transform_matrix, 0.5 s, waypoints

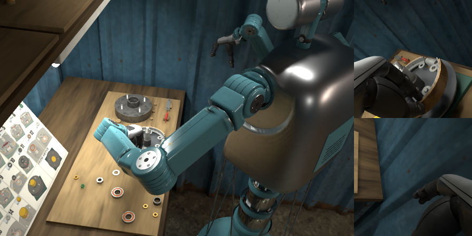R 454 -171 253, 0 0 -100, 100 0 0, 96, tips 15 -12 123, 21 106 124, 4 106 125. L 359 356 90, 1 -18 -98, -42 89 -16, 0, tips 15 -39 124, 22 -53 126, 4 -55 125. Base. Camera -364 869 962, 56 -54 -63, -65 -76 7
right matrix: 0.000 1.000 0.000 0.454 1.000 0.000 0.000 -0.171 0.000 0.000 -1.000 0.253; gripper: 0.096; thumb: 0.015 -0.012 0.123; index: 0.021 0.106 0.124; middle: 0.004 0.106 0.125
left matrix: -0.909 -0.416 0.009 0.359 -0.411 0.894 -0.176 0.356 0.065 -0.164 -0.984 0.090; gripper: 0.000; thumb: 0.015 -0.039 0.124; index: 0.022 -0.053 0.126; middle: 0.004 -0.055 0.125
base: 0.000 0.000 0.000

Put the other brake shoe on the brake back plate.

right matrix: 0.001 1.000 0.000 0.454 1.000 -0.001 0.000 -0.171 0.000 0.000 -1.000 0.252
left matrix: -0.909 -0.416 0.008 0.359 -0.411 0.894 -0.176 0.357 0.066 -0.163 -0.984 0.080; thumb: 0.021 -0.065 0.112; index: 0.020 -0.035 0.117; middle: 0.004 -0.047 0.121
